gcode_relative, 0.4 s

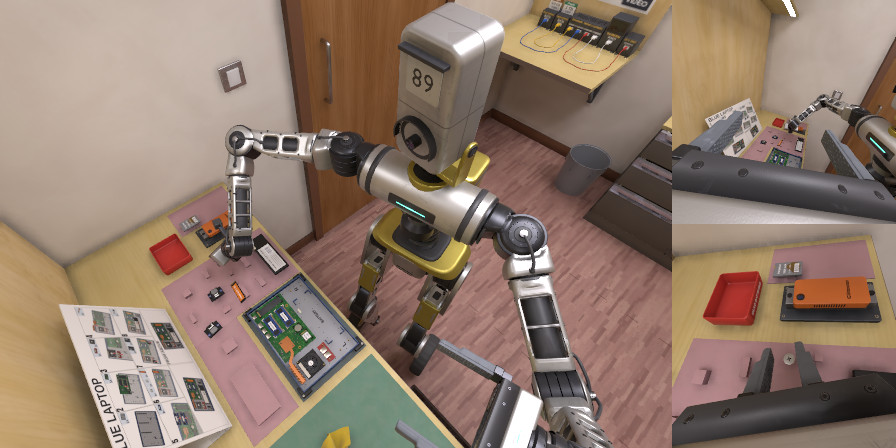R 358 -522 59, 4 -70 -71, -100 -6 0, 30. L 453 204 530, 5 -100 -7, -100 -4 -3, 110. Base. Camera 596 182 1020, -46 -38 -80, -61 79 -3

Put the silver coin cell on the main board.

T1 G91 G1 X-0.7 Y-1.8 Z-16.4 A-0.3 B-0.1 C0.3 S30.3
